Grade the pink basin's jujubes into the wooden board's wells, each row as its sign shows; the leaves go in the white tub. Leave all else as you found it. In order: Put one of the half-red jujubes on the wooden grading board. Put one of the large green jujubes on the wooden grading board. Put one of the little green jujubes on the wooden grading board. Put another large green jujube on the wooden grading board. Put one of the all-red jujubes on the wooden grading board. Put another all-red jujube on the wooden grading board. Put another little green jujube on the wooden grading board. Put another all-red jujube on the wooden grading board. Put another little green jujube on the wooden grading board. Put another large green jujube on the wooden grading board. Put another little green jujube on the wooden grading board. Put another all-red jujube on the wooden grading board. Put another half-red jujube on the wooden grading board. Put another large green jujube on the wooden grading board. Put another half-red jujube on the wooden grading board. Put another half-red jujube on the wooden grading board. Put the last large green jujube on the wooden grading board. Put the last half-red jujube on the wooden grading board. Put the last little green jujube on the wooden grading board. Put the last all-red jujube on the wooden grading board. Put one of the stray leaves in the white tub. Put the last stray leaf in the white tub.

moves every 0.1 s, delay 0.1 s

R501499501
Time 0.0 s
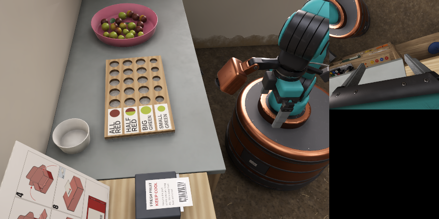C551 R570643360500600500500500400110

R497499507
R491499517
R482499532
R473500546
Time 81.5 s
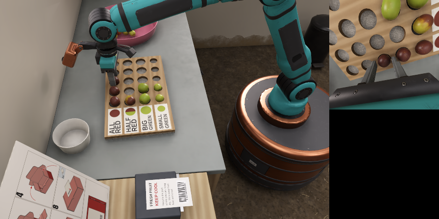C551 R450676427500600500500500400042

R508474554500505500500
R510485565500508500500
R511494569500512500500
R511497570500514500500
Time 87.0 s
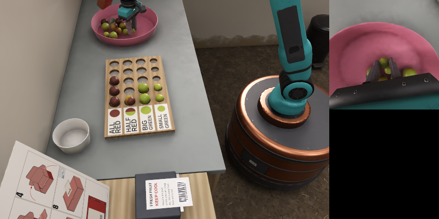C551 R462676508501600501450501413027

R513459465
R518470452
R522484442
R523493438
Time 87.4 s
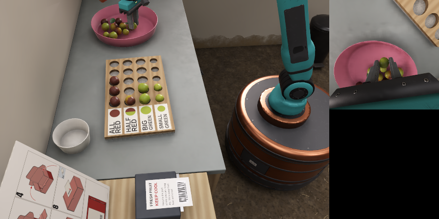C551 R467665494500600501450501413027

R524497437499500501500
R524498437
R524498437
R523499437
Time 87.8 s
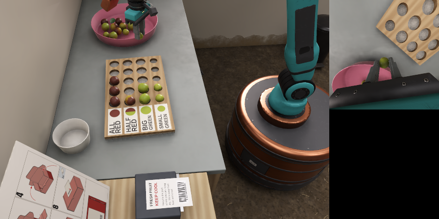C551 R475665473500600500450500413027

R523499437
R524499438
R524500438
R523503439
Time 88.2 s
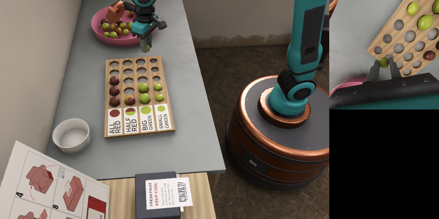C551 R483665451499600500450500413027

R522512442
R520521449
R514530465
R508534481
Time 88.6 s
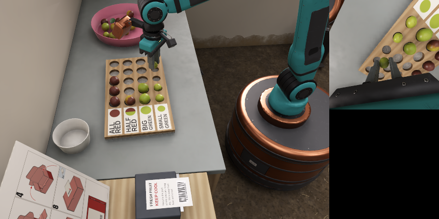C551 R490671433500600501450500413027

R503529494
R501521499
R501510501
hold
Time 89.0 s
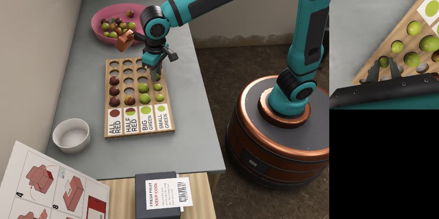C551 R490680431500600500450500413027

hold
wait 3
R501499502
hold
hold
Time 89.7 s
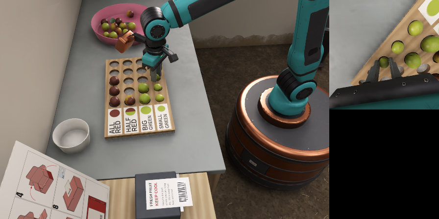C551 R490680432500600500450500413027

hold
hold
R500498501500500500516
R500495501
R501486501
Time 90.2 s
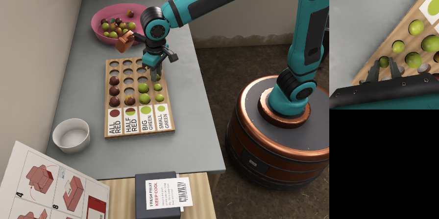C551 R490680432500600500450500413043

R500476503
R496468516500499500500
R490468533500497500500
R484476550500494500500
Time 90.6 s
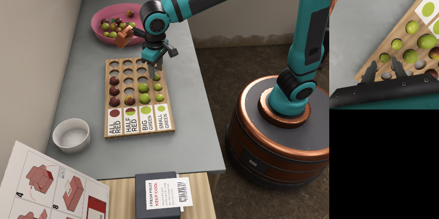C551 R489673434500600500450500413043

R481486561500491500500
R479494566500488500500
R478497567500485500500
R478498567500482500500
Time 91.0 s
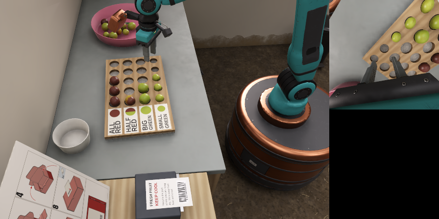C551 R482668455500600500460500408043

R479499566500480500500
R479499566500479501500
R479499566501479501500
R479499567501480501500
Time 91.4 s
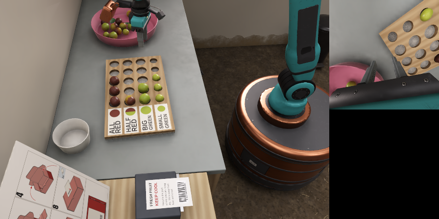C551 R474668477500600499483499401043

R479499567501480500500
R479499567500482500500
R478499565500484500500
R479501563500487500500
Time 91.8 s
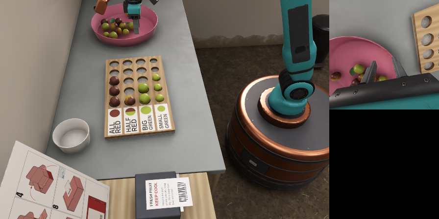C551 R466668500500600499506499400043

R481503558501490500500
R486506545
R491507530
R496505514
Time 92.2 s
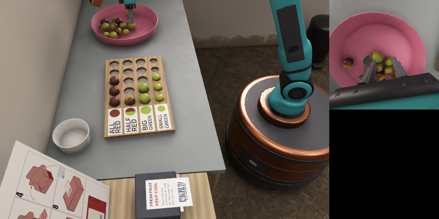C551 R460670519500600499517499401043

hold
hold
hold
hold
hold
